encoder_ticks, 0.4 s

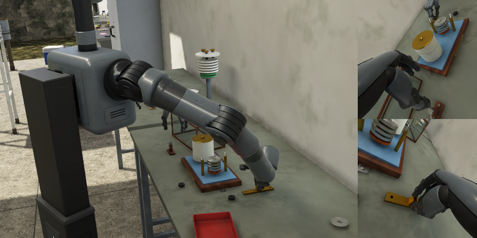R joints 29 68 -74 75 -16 19 76, 537 -315 29, 10 9 -99, 72 68 13, 0, tips 17 38 123, 25 65 126, 6 43 120, -13 42 57. L joints 37 66 -56 109 79 -41 -19, 540 176 147, 1 -1 -100, -48 88 -1, 68, tips 17 -4 124, 27 -89 125, 6 -89 125, -16 -88 121. Torso joints 833. Base. Camera -629 -1216 837, 61 71 -34, 74 -67 -6
2377,2816,1202,2905,1865,2259,2908,0,17,38,123,25,65,126,6,43,120,-13,42,57,2464,2801,1407,3286,2952,1580,1828,68,17,-4,124,27,-89,125,6,-89,125,-16,-88,121,833,0,0,2048

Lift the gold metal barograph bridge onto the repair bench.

2401,2880,1186,2976,1850,2261,2942,34,17,19,124,26,80,125,6,71,124,-13,40,63,2573,2685,1368,3273,3026,1477,1697,68,17,-4,124,27,-89,125,6,-89,125,-16,-89,121,832,0,0,2048
